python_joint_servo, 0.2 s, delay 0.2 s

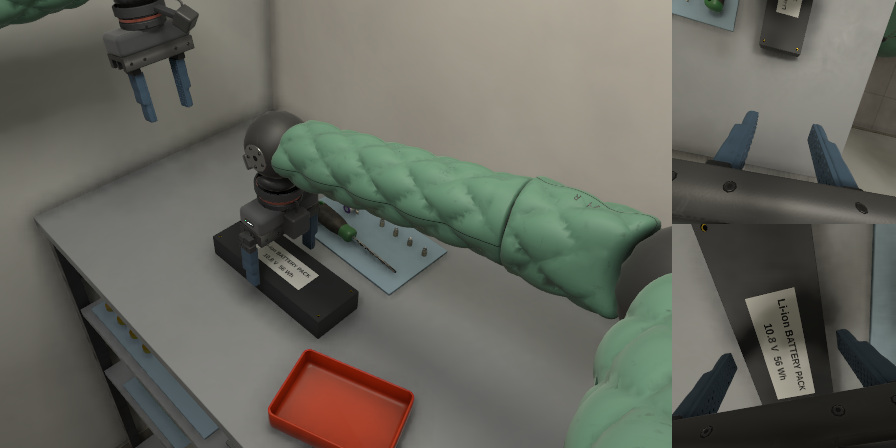R joints 71 30 -90 86 73 -79 4, 834 -86 51, 0 0 -100, 81 -59 0, 103. L joints 76 26 -76 70 87 -91 -84, 946 108 228, -11 -17 -98, -81 59 -1, 52. Torso joints 844. Base. Camera 208 -237 698, 74 8 -67, 14 -99 4
right.servo_j([1.231, 0.523, -1.570, 1.504, 1.276, -1.376, 0.069])
right.gripper.move(0.103)
left.servo_j([1.331, 0.458, -1.319, 1.227, 1.511, -1.593, -1.458])
left.gripper.move(0.052)
torso.move(0.844)
base.move(0.000, 0.000, 0.000)

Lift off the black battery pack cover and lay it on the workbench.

right.servo_j([1.216, 0.518, -1.573, 1.491, 1.263, -1.362, 0.064])
left.servo_j([1.331, 0.459, -1.319, 1.228, 1.511, -1.593, -1.458])
